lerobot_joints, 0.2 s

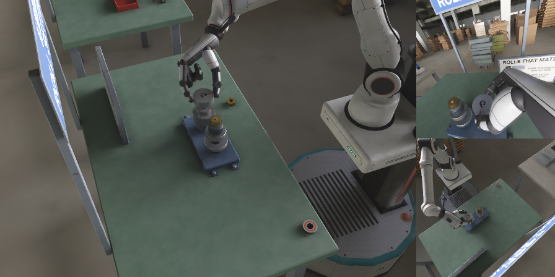R joints 39 21 100 43 74 -72, 626 -151 170, 5 70 -71, 100 -9 -1, 39, tips 21 24 177, 21 105 178, 9 64 89, -15 61 79, -31 60 72. Torso joints 437. Base. Camera 934 808 1111, -21 -62 -76, -94 34 -2
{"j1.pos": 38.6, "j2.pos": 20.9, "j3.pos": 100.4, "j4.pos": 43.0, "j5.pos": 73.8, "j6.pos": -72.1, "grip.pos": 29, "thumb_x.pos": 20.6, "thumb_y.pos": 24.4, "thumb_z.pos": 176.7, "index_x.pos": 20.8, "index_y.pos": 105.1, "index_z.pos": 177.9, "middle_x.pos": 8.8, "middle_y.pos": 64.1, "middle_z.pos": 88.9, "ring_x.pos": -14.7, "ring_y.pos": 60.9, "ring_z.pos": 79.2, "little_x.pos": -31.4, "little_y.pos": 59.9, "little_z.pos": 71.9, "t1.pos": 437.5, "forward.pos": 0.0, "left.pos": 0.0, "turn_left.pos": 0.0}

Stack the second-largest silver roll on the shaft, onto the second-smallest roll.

{"j1.pos": 38.6, "j2.pos": 22.0, "j3.pos": 101.1, "j4.pos": 44.3, "j5.pos": 72.8, "j6.pos": -73.6, "grip.pos": 17, "thumb_x.pos": 24.1, "thumb_y.pos": 48.5, "thumb_z.pos": 172.6, "index_x.pos": 23.8, "index_y.pos": 82.2, "index_z.pos": 173.1, "middle_x.pos": 8.9, "middle_y.pos": 64.1, "middle_z.pos": 88.8, "ring_x.pos": -14.2, "ring_y.pos": 60.7, "ring_z.pos": 78.9, "little_x.pos": -30.7, "little_y.pos": 59.8, "little_z.pos": 71.7, "t1.pos": 437.7, "forward.pos": 0.0, "left.pos": 0.1, "turn_left.pos": 0.0}
